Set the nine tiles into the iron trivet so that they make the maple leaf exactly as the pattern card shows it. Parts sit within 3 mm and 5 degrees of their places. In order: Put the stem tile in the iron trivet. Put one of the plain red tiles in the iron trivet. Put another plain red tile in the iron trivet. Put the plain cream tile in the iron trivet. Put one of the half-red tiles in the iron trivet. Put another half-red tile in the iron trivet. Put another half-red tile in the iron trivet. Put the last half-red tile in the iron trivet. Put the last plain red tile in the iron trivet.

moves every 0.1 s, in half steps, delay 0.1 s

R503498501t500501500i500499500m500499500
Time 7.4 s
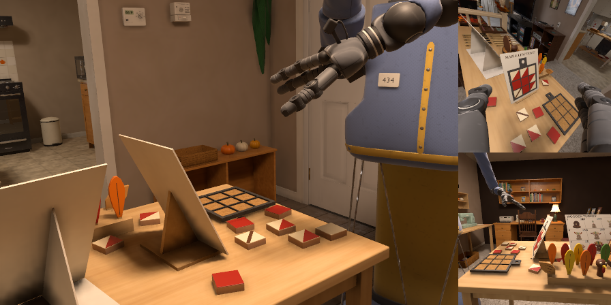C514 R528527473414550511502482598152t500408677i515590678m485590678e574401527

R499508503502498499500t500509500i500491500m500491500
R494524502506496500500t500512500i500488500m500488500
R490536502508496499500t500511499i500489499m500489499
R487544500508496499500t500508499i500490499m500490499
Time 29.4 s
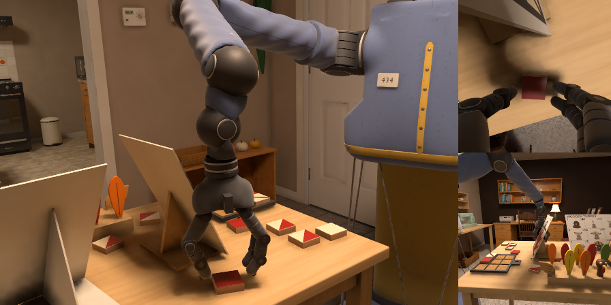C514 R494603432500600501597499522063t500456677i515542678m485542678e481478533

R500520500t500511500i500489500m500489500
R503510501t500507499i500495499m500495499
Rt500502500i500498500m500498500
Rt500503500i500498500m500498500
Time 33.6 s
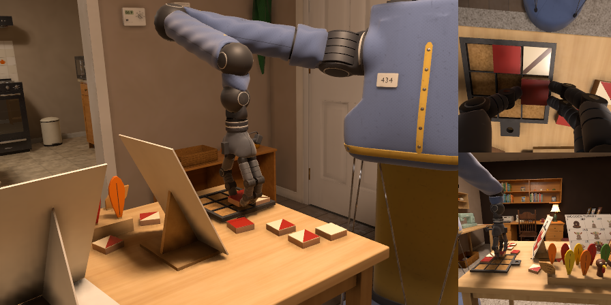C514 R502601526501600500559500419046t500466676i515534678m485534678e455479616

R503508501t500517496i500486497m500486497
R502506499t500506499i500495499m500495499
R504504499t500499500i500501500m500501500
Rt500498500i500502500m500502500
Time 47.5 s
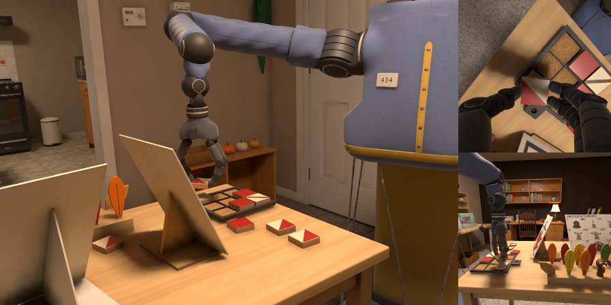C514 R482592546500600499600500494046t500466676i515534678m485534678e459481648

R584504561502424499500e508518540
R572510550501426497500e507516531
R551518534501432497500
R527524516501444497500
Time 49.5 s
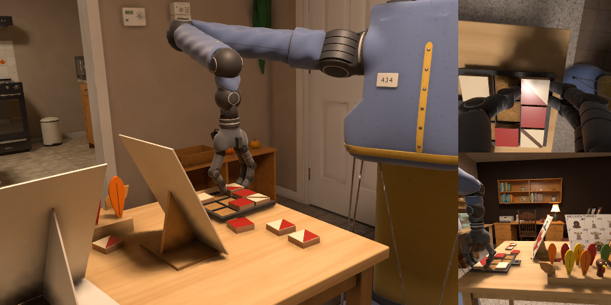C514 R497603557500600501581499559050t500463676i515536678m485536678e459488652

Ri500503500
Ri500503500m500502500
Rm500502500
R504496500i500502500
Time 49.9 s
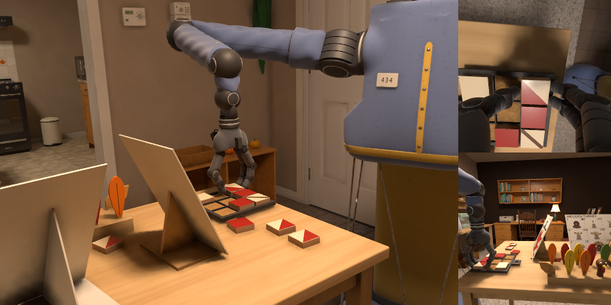C514 R497603557500600501581499559055t500461676i515539678m485538678e459488653

R503480501m500502500
R503464503500500500500t500499500m500501500
R507468525504500494500e511500536
R512482549507500491500t500499500e515518552
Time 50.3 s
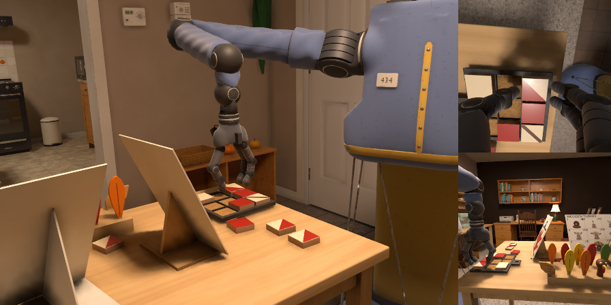C514 R497598559502600501581498559057t500460676i515540678m485540678e460487656

R513494564t500499500e520534571
R512498562e523538573
R510504539
R507510512502500499500
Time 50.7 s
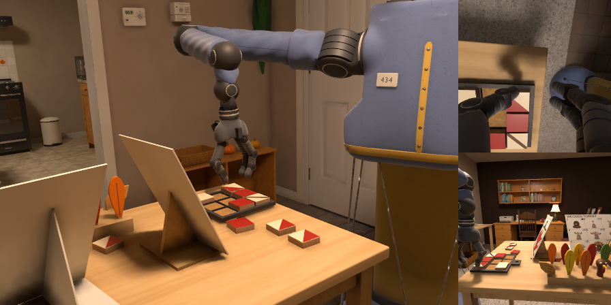C514 R499598571505600503580494559057t500460676i515540678m485540678e464493668

R505508496
R507502491
R509498490
R509498490
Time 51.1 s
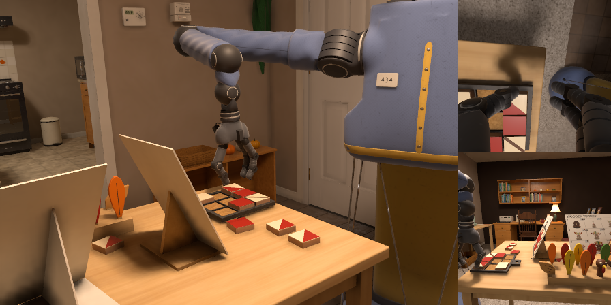C514 R500599570505600504581494559058t500460676i515540678m485540678e463492665

R511498490
R512498487
R512492487
R506486483t500499501
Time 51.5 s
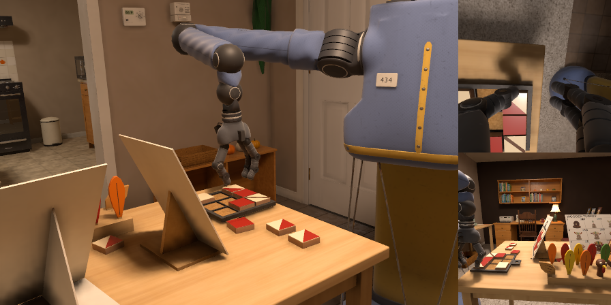C514 R501599569504600504582494558057t500460676i515540678m485540678e462490663

R490488455495496504500
R475494426492496507500e486476452
R482498434493496505500t500493501e489480459
R497500463t500489502
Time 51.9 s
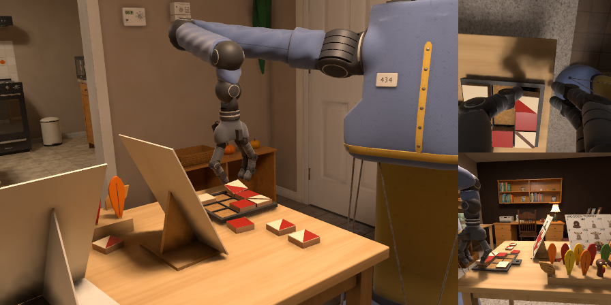C514 R497597559501600502582499557056t500461676i515540678m485540678e460485654

hold
Rt500499500
R501496504498498501500t500502500
hold
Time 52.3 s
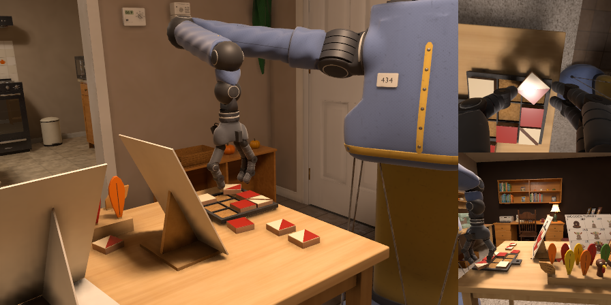C514 R497598558501600501581499559059t500458677i515540678m485540678e460485653

R502486499t500499500i500503501m500503501
R502466499
R503456501500488500500i500502500m500502500
R504460500500468500500
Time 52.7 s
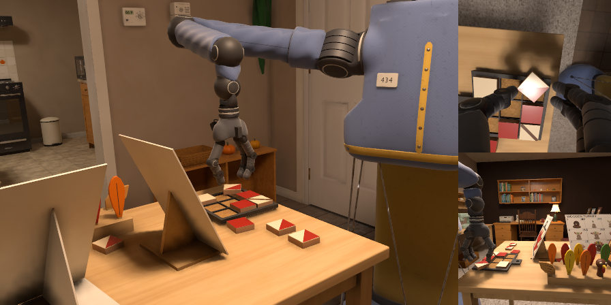C514 R497593558501600501579499562063t500457677i515542678m485542678e461484655

R502466499500450500500e507486506
R500468496500434500500
R500480496500428500500
R500504496500424500500
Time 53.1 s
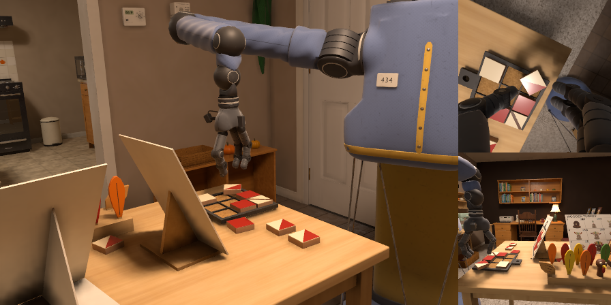C514 R497587557500600501539499592063t500457677i515542678m485542678e461481655

R501522497500432500500e497512497
R502528499500444500500e496514501
R503520501500464500500e498514505
R503510501498484501500e502510510
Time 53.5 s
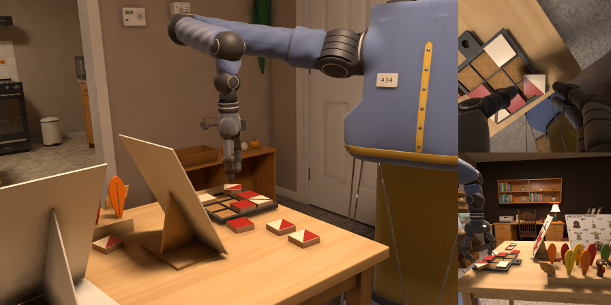C514 R497592557500600501506499600063t500457677i515542678m485542678e460483653

hold
hold
R504512499
R506530498502502499500
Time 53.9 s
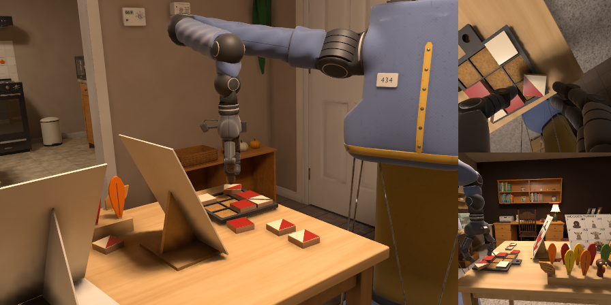C514 R497595557500600501504499600063t500457677i515542678m485542678e460483654

R504538499
R504534500
R503524501498500501500
R503514501
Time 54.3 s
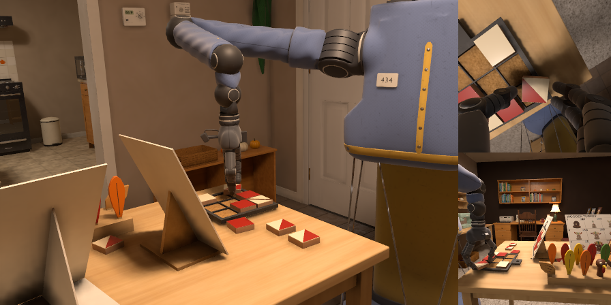C514 R497601557500600501504499600063t500457677i515542678m485542678e459486651

R503506501
hold
hold
Rt500504500i500496500m500496500
Rt500511500i500489500m500489500
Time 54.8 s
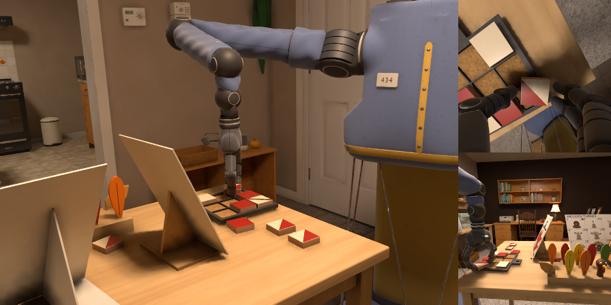C514 R497602557500600501505499600060t500458677i515541678m485541678e459487651

Rt500507499i500495500m500495500
Rt500517496i500487498m500488498
Rt500525492i500482495m500482495
Rt500526491i500479494m500479494
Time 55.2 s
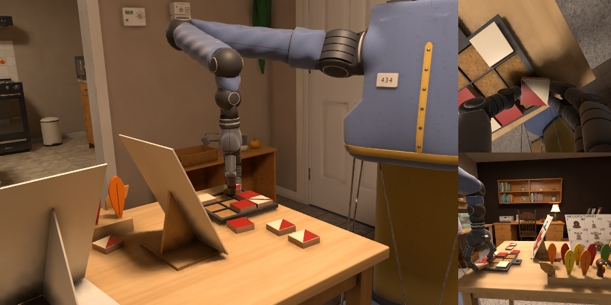C514 R497602557500600501504499600046t500466676i515535678m485535678e459487651

Rt500526491i500478494m500477494
Rm500478494
Rt500525492
Rt500524492i500479495m500479495
hold
R504492499
R504474499t500523493i500480495m500480495
R502456499500504500500
R502452499500522500500t500522493i500481495m500481495e508486516
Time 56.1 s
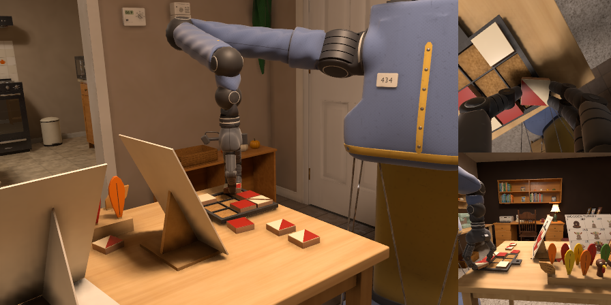C514 R497599557500600501505499600046t500466676i515534678m485535678e460485652

R506460498500542500500e507486508
R510470492502562499500e502488499
R514480486502576499500e498492490
R516500486503580501500e494494483
